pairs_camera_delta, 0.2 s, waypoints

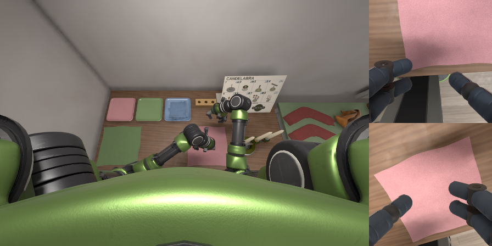R 191 -27 836, 1 36 93, 96 24 -11, 40, tips 0 -29 146, 12 28 147, -12 28 147. L 106 143 781, -2 36 93, 98 17 -5, 39, tips 0 29 145, 12 -28 147, -12 -28 146. Base. Head 0 69. Camera 997, 0 -36 -93

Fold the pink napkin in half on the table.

R: position x=-3 y=+6 z=+17 rotation rx=-0.1 ry=-0.6 rz=-1.4 thumb thumb_x=+0 thumb_y=+0 thumb_z=+0 index index_x=+0 index_y=+0 index_z=+0 middle middle_x=+0 middle_y=+0 middle_z=+0 | L: position x=+5 y=+9 z=+11 rotation rx=-0.1 ry=-0.4 rz=-0.9 grip=+1 thumb thumb_x=+0 thumb_y=+0 thumb_z=+0 index index_x=+0 index_y=+0 index_z=+0 middle middle_x=+0 middle_y=+0 middle_z=+0 | base forward=+0 left=+0 turn_left=+0.0
